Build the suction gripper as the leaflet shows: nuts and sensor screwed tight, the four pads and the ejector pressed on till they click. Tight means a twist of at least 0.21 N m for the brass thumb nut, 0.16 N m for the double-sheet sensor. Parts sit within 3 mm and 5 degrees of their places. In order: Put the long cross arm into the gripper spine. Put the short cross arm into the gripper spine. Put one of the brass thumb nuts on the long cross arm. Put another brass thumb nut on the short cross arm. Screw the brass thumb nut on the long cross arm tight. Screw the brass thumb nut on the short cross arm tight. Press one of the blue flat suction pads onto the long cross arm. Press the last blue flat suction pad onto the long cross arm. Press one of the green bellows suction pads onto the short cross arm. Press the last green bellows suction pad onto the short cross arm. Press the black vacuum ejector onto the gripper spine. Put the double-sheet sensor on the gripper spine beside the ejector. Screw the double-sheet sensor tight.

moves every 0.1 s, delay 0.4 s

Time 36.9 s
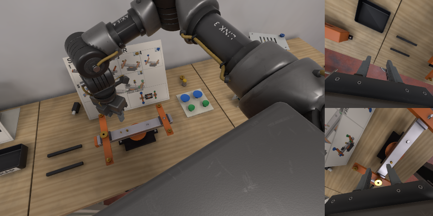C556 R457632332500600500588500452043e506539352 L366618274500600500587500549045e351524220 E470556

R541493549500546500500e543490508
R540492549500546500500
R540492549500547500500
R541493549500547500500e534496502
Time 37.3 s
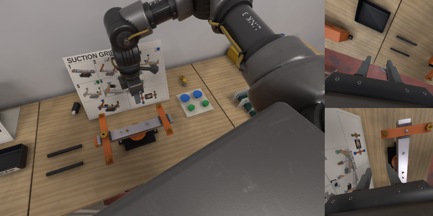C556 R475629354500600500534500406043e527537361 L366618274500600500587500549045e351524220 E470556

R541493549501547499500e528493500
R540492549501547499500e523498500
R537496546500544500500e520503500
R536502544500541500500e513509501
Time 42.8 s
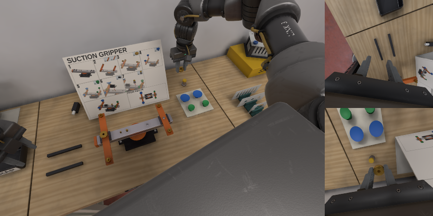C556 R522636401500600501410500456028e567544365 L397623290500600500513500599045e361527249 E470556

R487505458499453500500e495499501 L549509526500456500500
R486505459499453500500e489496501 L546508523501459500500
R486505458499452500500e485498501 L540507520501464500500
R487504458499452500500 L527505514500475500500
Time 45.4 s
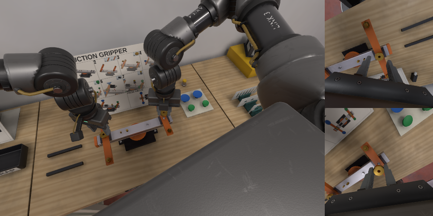C556 R502636336500600499600500494028e547538365 L443634315500600500403500525045e395540287 E470556

R500506499
R500504499
R500502500
L499500500
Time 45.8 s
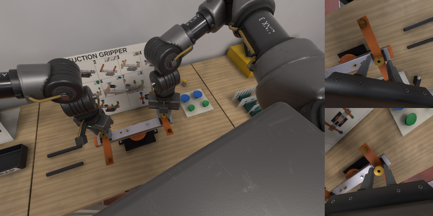C556 R502641336500600499600500494028e546542365 L443641315500600500403500525045e395546287 E470556

hold
L500500500500500500460
L500500500500500500460
L500500500500500500460
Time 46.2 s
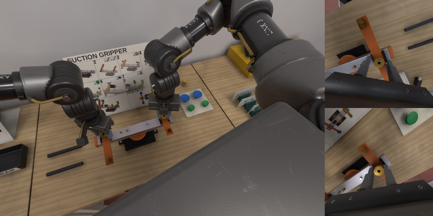C556 R502643336500600499600500494028e546544365 L443643315500600500403500525045e395547288 E470556

L500500500500500500462
L500500500
hold
hold
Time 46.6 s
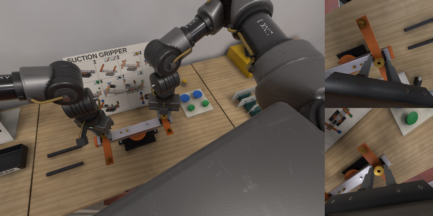C556 R502643336500600499600500494028e546544365 L443643315500600500403500525031e395547288 E470556

hold
R500501500500508500500 L500500500500509500500
R500501500500518500500 L500500500500519500500
R500501500500530500500e500499500 L500500500500530500500
R500501500500540500500 L500500500500539500500e505490502
R500501500500548500500 L500500500500547500500
R500501500500552500500 L500500500500551500500
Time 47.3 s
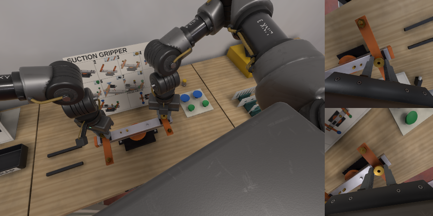C556 R502643336500600499599500490028e546544365 L443643315500600500404500530029e395547288 E470556

R499501500500554500500 L500500500500554500500e504487501
R499501500500554500500 L500500500500554500500
R499501500500555500500 L500500500500554500500
R499501501500554500500e499501500 L500500500500554500500e507487502
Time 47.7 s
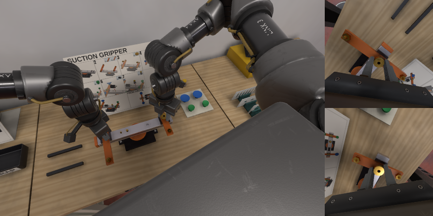C556 R502643336500600499579500439028e546544365 L443643315500600500435500576029e397544288 E470556

R499501501500555500500 L500500500500555500500
R499501501500554500500 L500500500500554500500
R499501501500554500500 L500500500500554500500
R499501501500554500500e499501500 L500500500500554500500e509489502
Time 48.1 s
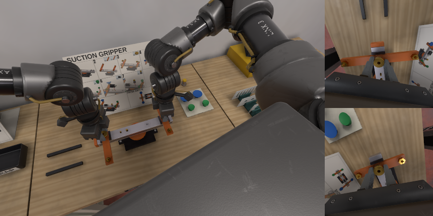C556 R502642336500600500510500401028e547545365 L442642315500600500509500600029e399538289 E470556

R499501501500555500500 L500500500500554500500
R500501501500554500500 L500500500500554500500
R500501501500554500500e501502500 L500500500500554500500e501497500
R500501501500555500500 L500500500500555500500
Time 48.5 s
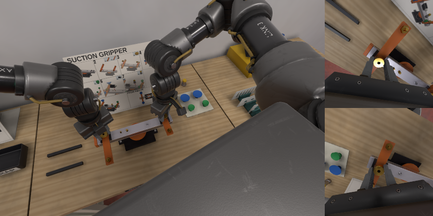C556 R502643336500600500442500418028e547547366 L442643315500600500573500569029e402534290 E470556

R500501501500555500500 L500500500500555500500e497501499
R500501501500555501500 L500500500500555500500
R500501501500555500500e500501500 L500500500500554500500e497501499
R500501501500555500500 L500500500500554500500
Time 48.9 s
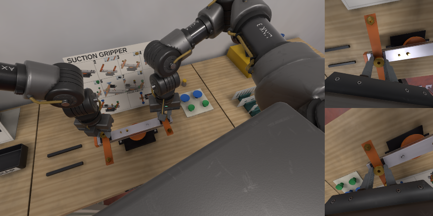C556 R502643336500600500401500486028e547547366 L443643315500600500600500494029e405531291 E470556

R500501501500554500500 L500500500500554500500e496503499
R500501501500554500500 L500500500500554500500
R500501501500555500500 L500500500500555500500e499501500
R500501501500554500500 L500500500500553500500e499501500
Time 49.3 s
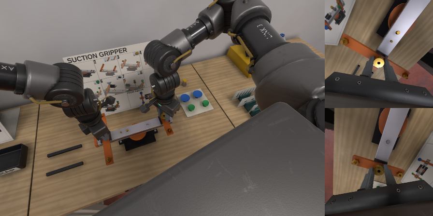C556 R502643336500600500422500563028e547548366 L443643315500600500564500423029e405531290 E470556

R500501501500548500500 L500500500500547500500
R500501500500540500500e500500501 L500500500500540500500
R500501500500529500500 L500500500500530500500
R500501500500517500510 L500500500500518500510
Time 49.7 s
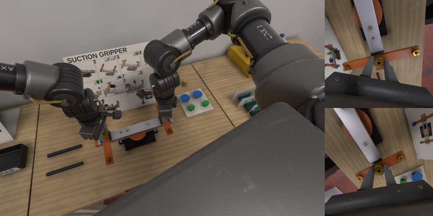C556 R502643336500600500493500600028e548549366 L443643315500600500487500401029e404531290 E470556

R500501500500501500500 L500500500500501500500
R500501500500486500500 L500500500500485500500
R500501500500471500500 L500500500500471500500
R500500500500460500500 L500500500500460500500
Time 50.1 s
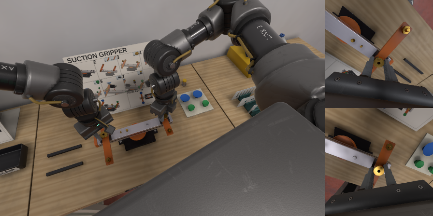C556 R501643336500600500559500581028e548550366 L443643315500600500426500433029e406529291 E470556

R500499500500453500500e499497500 L500500500500452500500
R500499500500448500500 L499500500500448500500
R500499500500445500500 L500500500500446500500
R500500500500445500500e498496500 L500500500500445500500e495509499
